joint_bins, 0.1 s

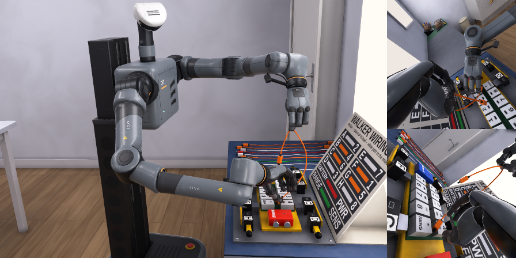R joints 11 52 -9 77 -67 57 84, 590 -303 78, 42 24 -87, 32 86 39, 30, tips 16 23 123, 26 70 124, 6 70 124, -15 70 121. L joints 93 9 -60 53 95 -65 -19, 616 -218 258, 0 -1 -100, -19 98 -1, 0, tips 17 -39 108, 24 -50 109, 6 -45 64, -14 -42 56. Torso joints 559. Base. Camera 609 -1358 623, -26 92 -30, 97 26 -5

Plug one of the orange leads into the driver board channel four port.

126 130 129 131 128 128 130 81 128 128 128 128 128 128 128 128 128 128 128 128 128 128 128 128 128 128 128 0 128 128 128 128 128 128 128 128 128 128 128 128 128 128 128 128
